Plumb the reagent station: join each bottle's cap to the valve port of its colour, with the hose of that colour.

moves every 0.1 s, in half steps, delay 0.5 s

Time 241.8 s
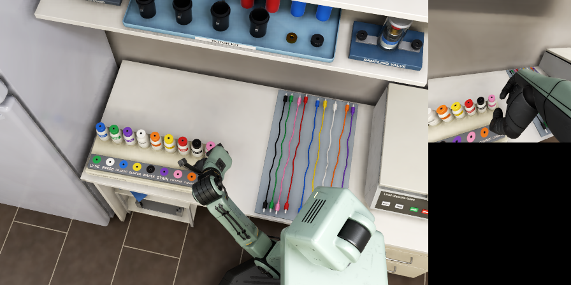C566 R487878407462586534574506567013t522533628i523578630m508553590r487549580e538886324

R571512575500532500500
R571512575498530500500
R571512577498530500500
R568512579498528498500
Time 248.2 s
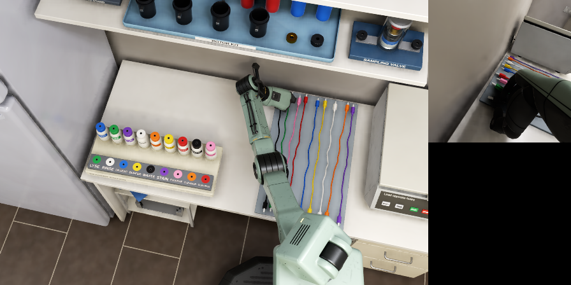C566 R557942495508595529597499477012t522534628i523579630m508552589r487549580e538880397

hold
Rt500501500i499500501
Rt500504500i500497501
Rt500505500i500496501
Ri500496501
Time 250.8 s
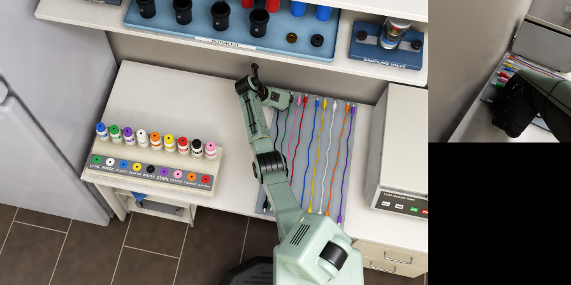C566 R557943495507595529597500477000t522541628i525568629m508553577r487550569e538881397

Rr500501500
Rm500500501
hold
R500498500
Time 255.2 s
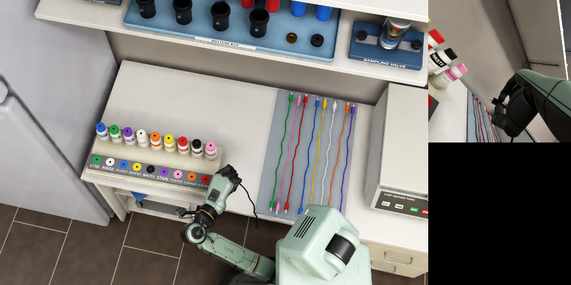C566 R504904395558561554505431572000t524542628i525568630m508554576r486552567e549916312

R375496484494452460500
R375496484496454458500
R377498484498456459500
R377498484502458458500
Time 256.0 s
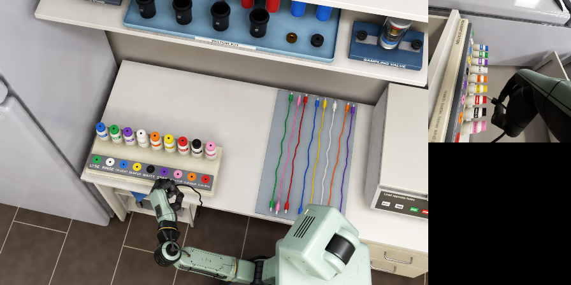C566 R451901389544540581425466557000t524542628i525568630m508554576r486552567e531913314

R534466525501480484500
R577458535500488490500
R600454542499492494500
R603456545499494496500
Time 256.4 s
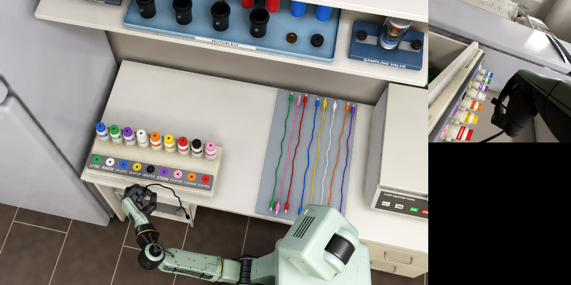C566 R429899387530525592406490534000t524542628i525568630m508554576r486552567e522910315

R599462548499496496500
R583476555499498496500
R565490564501500496500
R551502571
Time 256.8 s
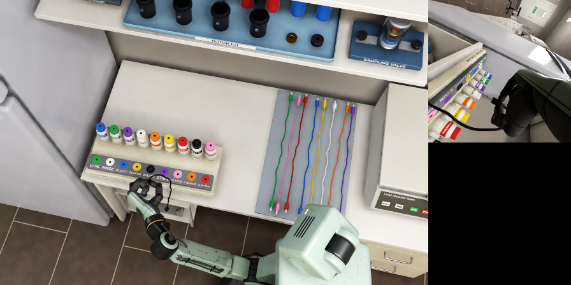C566 R443890394522522595403499523000t524542628i525568630m508554576r486552567e533913316

R540510575
R536514578
R536514578
R534514574t502526484i505475483
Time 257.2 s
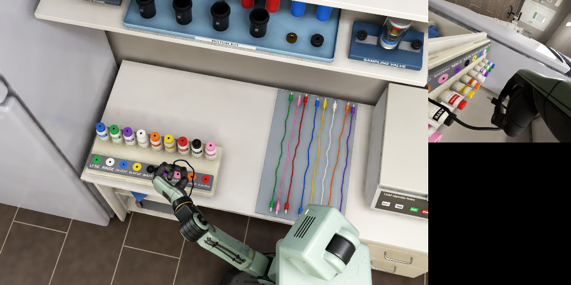C566 R461884407520523595402502520000t524542628i525568630m508554576r486552567e543915316

R530512565
R523508547
R515504529
R506502513t503527484i505474482
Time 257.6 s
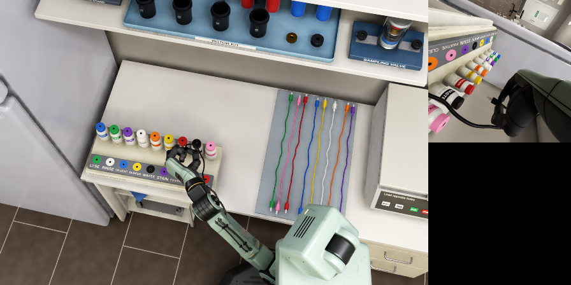C566 R470887424521522595402502521000t524542628i525568630m508554576r486552567e544915319

R501500504
R500500500
hold
Rt503527482i506473480
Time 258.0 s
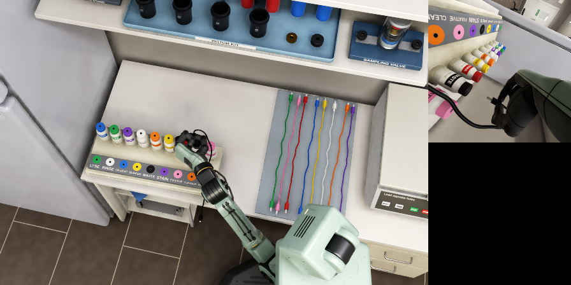C566 R475889435521522595402502521000t523542628i525568631m508554576r486552567e544914322

hold
hold
hold
hold
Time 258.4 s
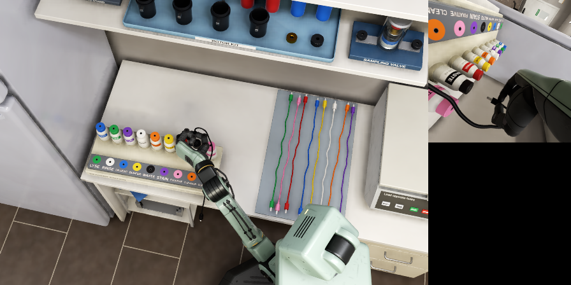C566 R475889435521522595402502521000t523543629i525568632m508554576r486552567e544914322

hold
hold
hold
hold
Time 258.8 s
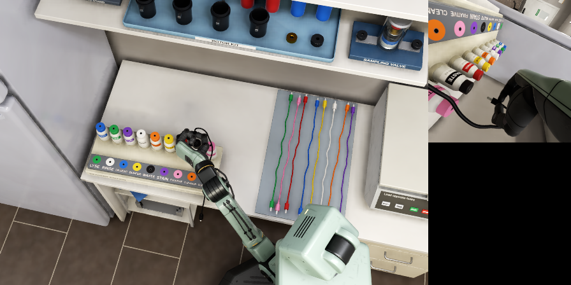C566 R475889435521522595402502521000t523543629i524568632m508554576r486552567e544914322

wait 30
R500512498500498500500
R500524498500498498500
R502536498501498496500
R500542498
R500538498
R500528500
R500518500
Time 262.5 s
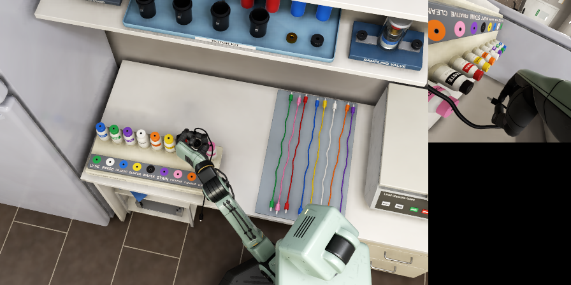C566 R475891435520522595402502520000t523543629i524568632m508554576r486552567e545915321

R500512500
R500510500
R500510500
R500508500
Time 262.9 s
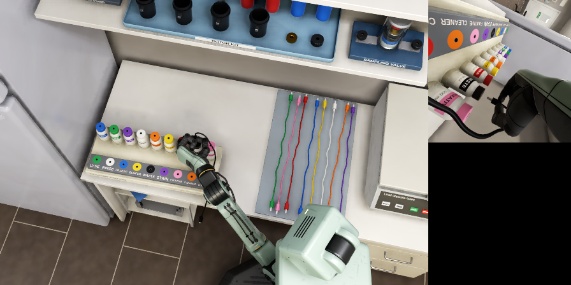C566 R475899435520522596402503520000t523543629i524568632m508554576r486552567e547915318

R500508500
hold
hold
hold
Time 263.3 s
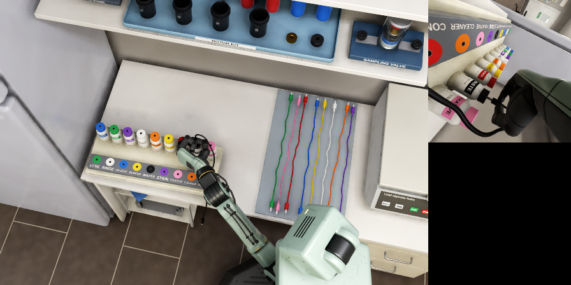C566 R475902435520521596402504520000t523543629i524568632m508554576r486552567e548915317

hold
hold
hold
hold
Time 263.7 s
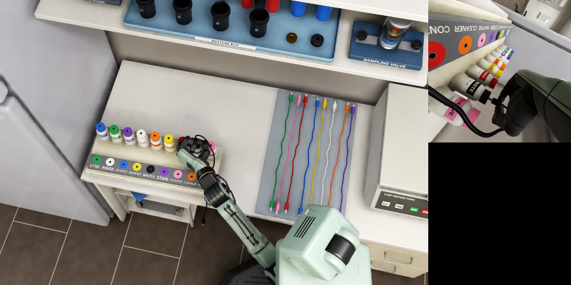C566 R475902435520521596402503520000t523543629i524568632m508554576r486552567e548915317

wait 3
R502508502
R502512502500500502500
R502518500499500504500
R504522503499500504500
R504522503501500504500
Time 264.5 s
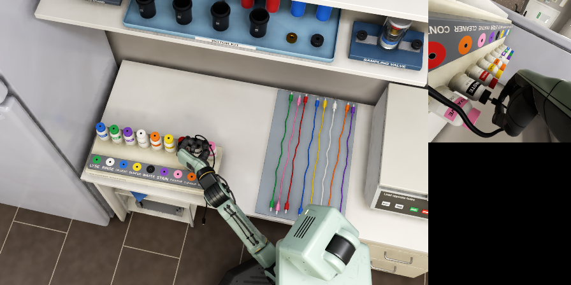C566 R475902435520521596402503520000t522543629i524568632m508554576r486552567e548915317

R504526503
R505530505500500502500
R505534505497500504500
R505536505498500502500
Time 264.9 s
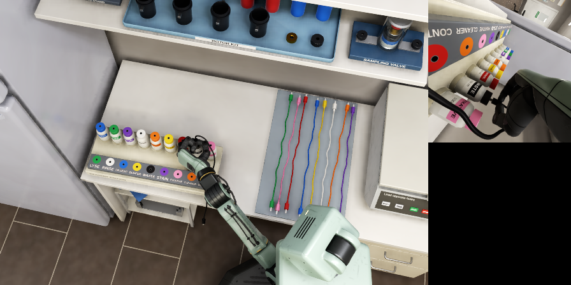C566 R475904435519522596402500519000t522543629i524569632m508554576r486552567e549915316

R505538505498500500500
R505526505
R503518505497502495500
R501512504496502491500
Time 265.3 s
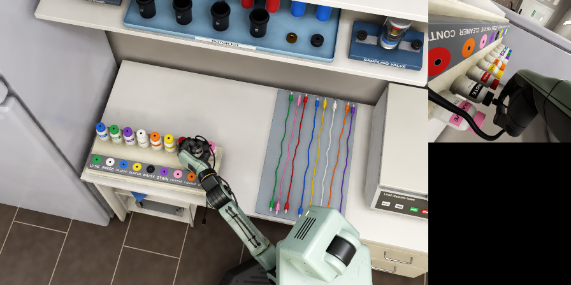C566 R475905435518521596402496519000t519544628i524569633m508554576r486552567e550915315

R501506504498500491500
R501504504499500494500
hold
hold
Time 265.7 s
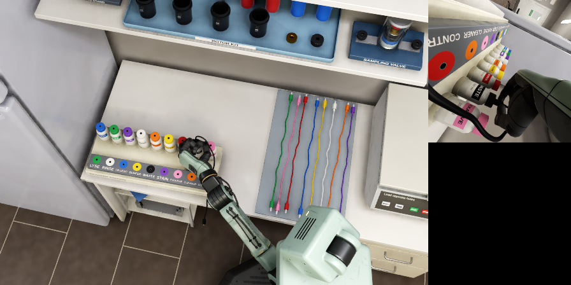C566 R475906435518521596402496519000t518544628i524569633m508554576r486552567e551915315

R500500502500500500500
hold
hold
hold
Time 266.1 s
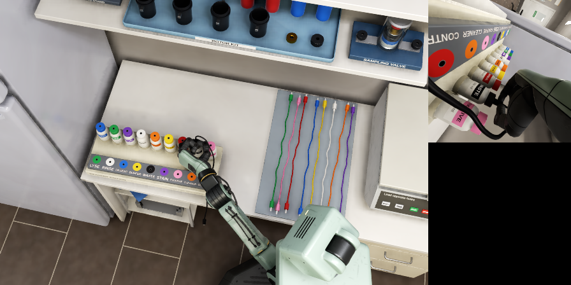C566 R475906435519522596402499519000t519544628i524569633m508554576r486552567e550916315

R500500500500500500500
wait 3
Rt507527483
R500502502t506523486i505475482m500499501r500500501
R501504504500500498500t504511494i502488491m500499506r500498506
R501506504501500496500t503497500i500503497m500498512r501497511
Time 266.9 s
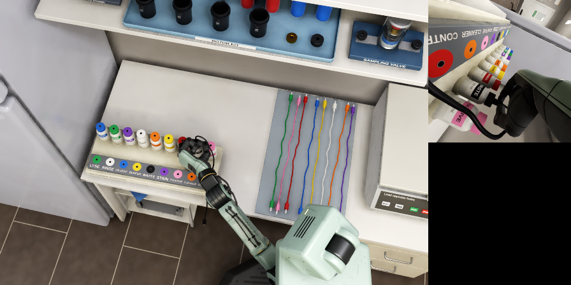C566 R475906435518522596402499519000t520544628i524569633m508554576r486552567e550915315

Rt502492501i499508498
Rt503492502i499509499r500499507
Rt501493501i499506500m500500503
Rt501498500i500501500m500500502
Rt500500499
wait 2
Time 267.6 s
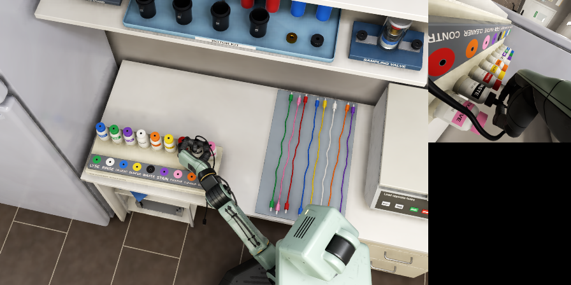C566 R475906435519522596402500519005t522539628i524574630m508552587r487548578e550915315

R499498496
R498496491
R495494483
R493492472
R490488455
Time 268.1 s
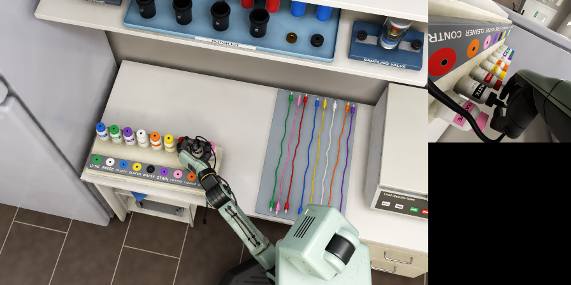C566 R476906435519521596402500519010t523536628i524577630m508552589r486548580e550915315

R489486441
R485484420
R478484402
R478486394
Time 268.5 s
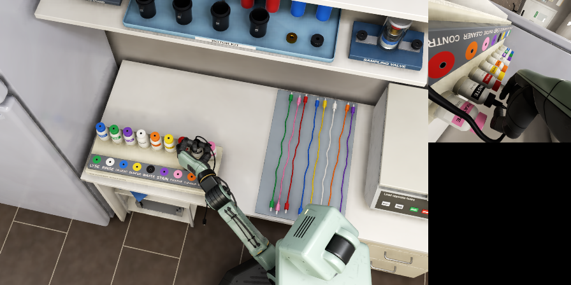C566 R475905432519522596402500519010t523536628i524577630m508552589r486548580e551916314

R478486392
R480488404
R484490424
R489494451
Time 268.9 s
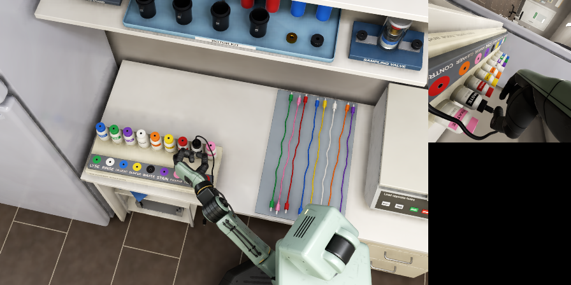C566 R472902417519521596402500519010t523536628i524577630m508552589r486548580e556916309

R494498478
hold
hold
R504512493498502500500t500498500i500502500
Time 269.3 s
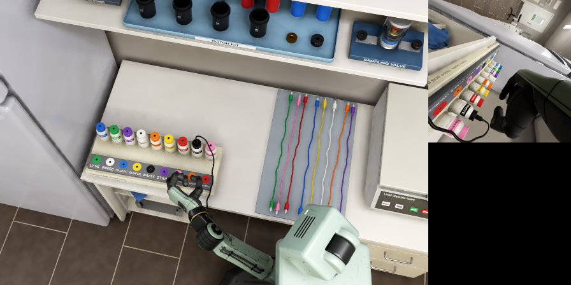C566 R467899395518521596402500519010t523536628i524577630m508552589r486548580e561915308

R506528479496506501500t500495500i499506500
R510550459492510500500i499505500
R515570444489512502500
R517582444487512502500
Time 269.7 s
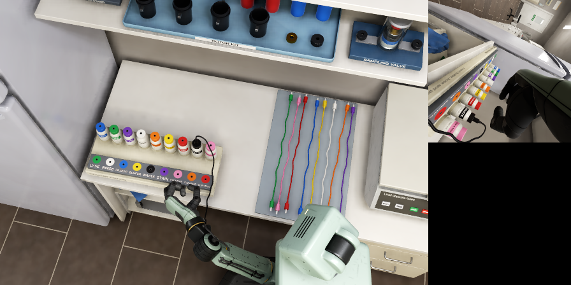C566 R467899391519521596402500519010t523536628i524577630m508552589r486548580e561915308

R517586452487514502500
R515588466487514502500
R512588478489512502500
R513588486490512500500
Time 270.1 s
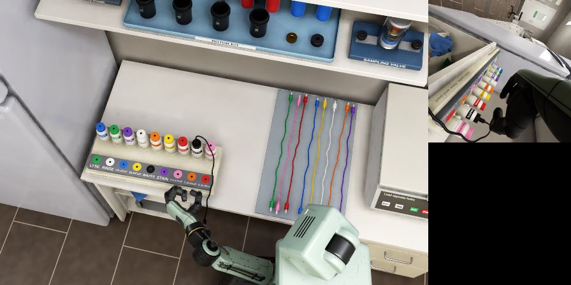C566 R468907384524526594403500524017t523531628i523582630m508552589r486548580e565915309

R513588488488512500500
R512588490487512502500
R512586490489510502500
R512582490489510502500
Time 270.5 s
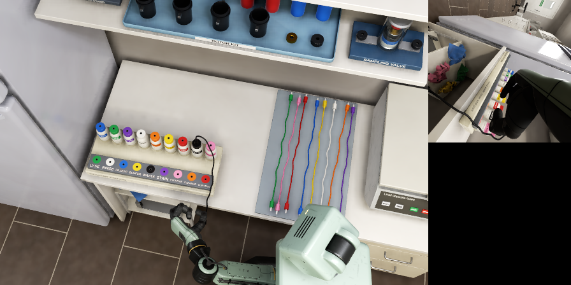C566 R472926374532534589406501533017t522531628i523582630m508552589r486548580e568915310

R510574492489510502500
R507556493491508502500
R505536497
R502518498
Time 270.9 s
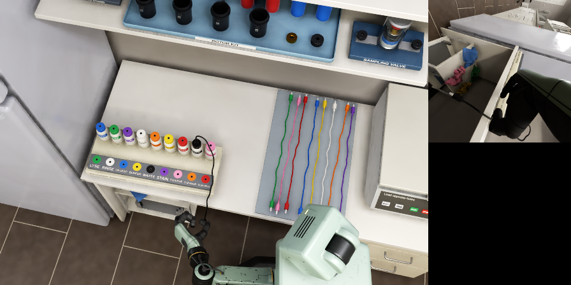C566 R476946372540540582409503542017t523531628i523582630m508552589r486548580e567915310

R500504498498500500500
hold
hold
R505510507498502502500
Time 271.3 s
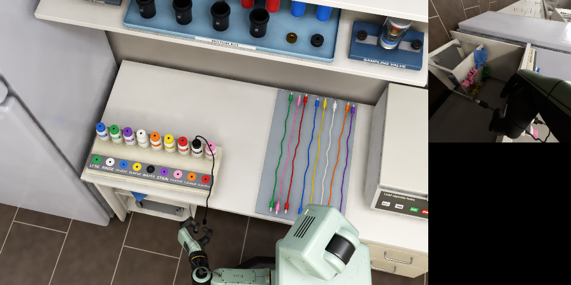C566 R478961370544546577412505547017t523531628i523582630m508552589r486548580e565915310

R507520516496502501500
R510524522496500501500
R511524525495500503500
R514518523
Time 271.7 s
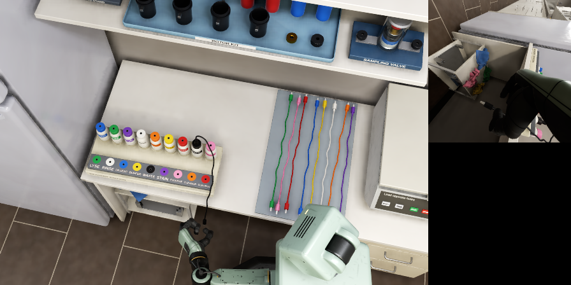C566 R478962370544546577412505547017t523531628i523582630m508552589r486548580e565915310

R512510523
R511506518
R508504514
hold
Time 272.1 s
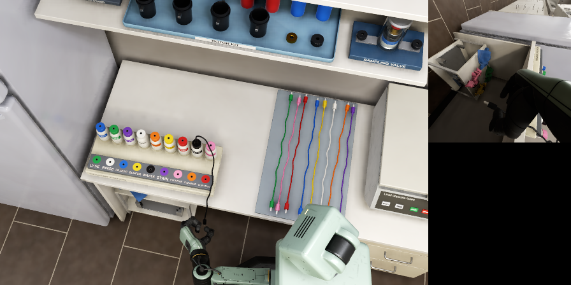C566 R480966373544549575412506548017t523531628i523582630m508552589r486548580e565915309

R502500502
hold
hold
Rt500501500i500498500
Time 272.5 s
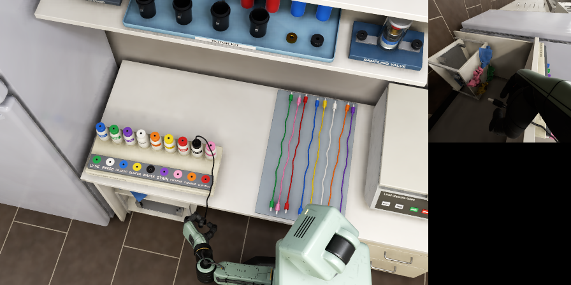C566 R482969378544550574413506548017t523531628i523582630m508552589r486548580e567915308

Rt500505500i501495500
hold
Ri501495500
Ri500495500
Ri500495500
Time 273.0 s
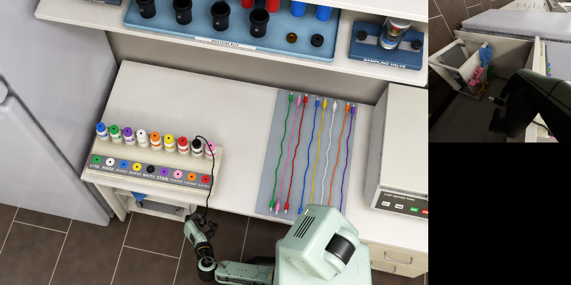C566 R482969378544550575412506548017t522531628i523582630m508552589r486548580e567915308

Rt499502500i500495500
Rt500503500i501495500
Rt500504500i501495500
Ri501495500
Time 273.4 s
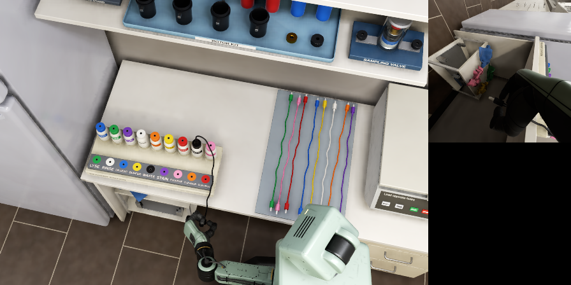C566 R482969378544550575412506548009t523536628i524575631m508552589r486548580e567915308

Rt501503498i501496497r500500499
Rt502513493i503487491m500500497r500500497
Rt503523487i504479485m500500496r500500496
Rt503524487i504479486
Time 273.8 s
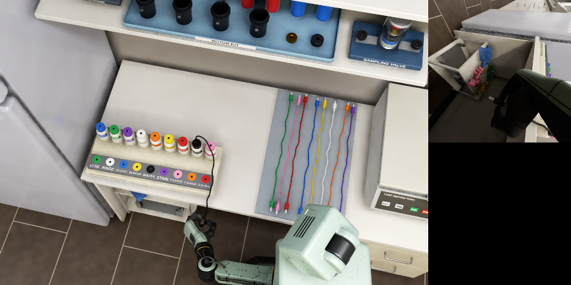C566 R482969378544550575412506548004t522538629i524570631m508552589r486548580e567915308

Rt502521490i502483490m500500496r500500496
Ri503483490m500500496
Rt503521489i504481489r500500497
Rt503522487i504479487m500500496r500501497
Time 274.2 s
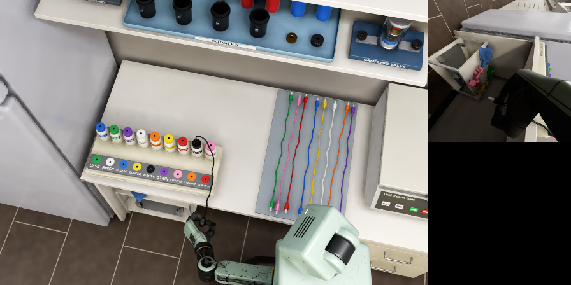C566 R482969378544550575412506548000t524545625i527561626m508552586r486548577e567915308

Rt504523486i505479486r500501497
Rt504525485i505478484m500500497r500501497
Rt504525484i505478483m500501497r500501497
Rt504525483
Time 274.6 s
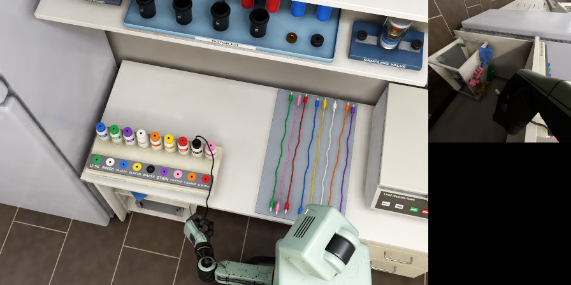C566 R482969378544550575412506548000t523548627i526561628m508552581r486548573e567915308

Rt504525483i505477482m500501499r500501498
R498494498r500502499
R497486495
R497476493i505477482
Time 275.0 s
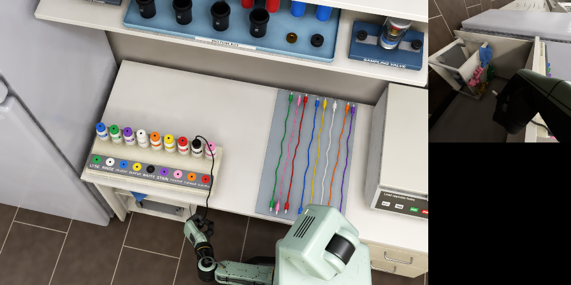C566 R482969378544550575412506548000t523548628i526560629m508553577r486550569e567915308

R496470491
R496474491
R497482495t502518489i503485489
Rt504525483i505477482
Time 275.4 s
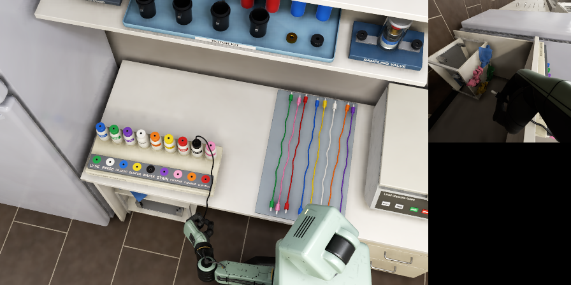C566 R482967378544550575412506548000t523548628i526560630m508554576r486552567e567915308

R500498500
hold
hold
R495502493t503520487i504483486m500500502r500499502
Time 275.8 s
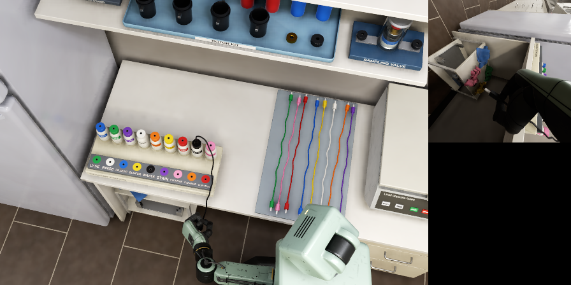C566 R481962376544550575412506548000t523548628i526560630m508554576r486552567e567915309

R489506482t501504497i500500496m500499507r500498506
R484506477t500487500i498518501m500501508r500496509
R484506477500498500500t500482501i497521501m500499507r500498509
R489504484m500500504r500499506
R495502493m500499506
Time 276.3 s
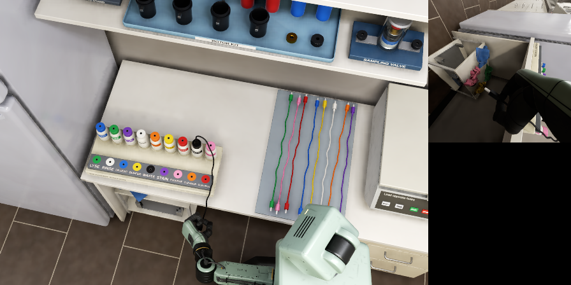C566 R481962376544550575413506548000t523548628i526560630m508554576r486552567e567915309

hold
Rr500500501
hold
R493500496493502503500
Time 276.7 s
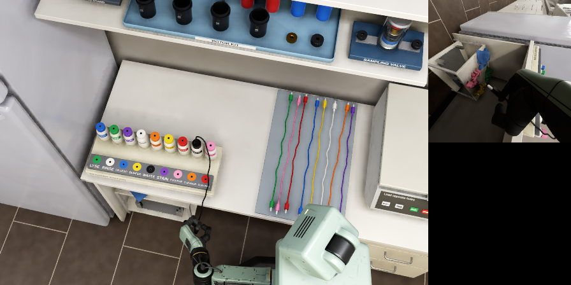C566 R478963371543550575412506547012t523535628i523578630m508553585r486548577e565915310

R483498491482502509500
R473496482471504515500
R465496479462506519500
R467498483466504518500
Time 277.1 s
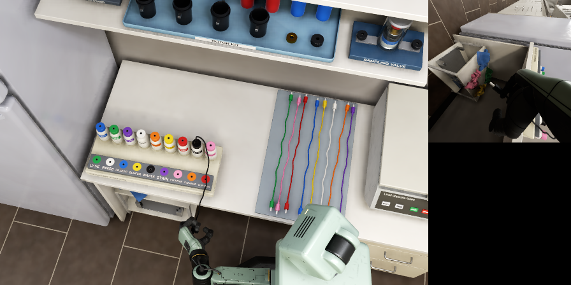C566 R478963371543550575412506547018t523530629i523582630m508552590r486548579e565915310

R479502494475502515500
R495508503484502509500
R506514511
R509514516
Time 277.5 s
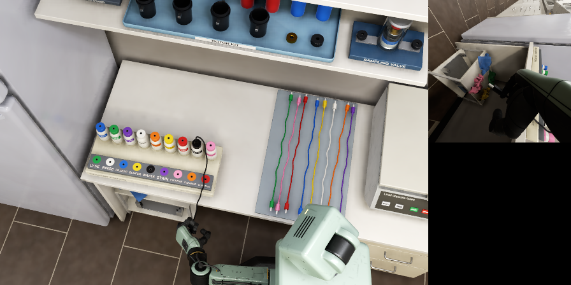C566 R473964368541565565413506548018t523530629i523582630m508552590r486548580e562915310

R508512514
R505506507
hold
hold
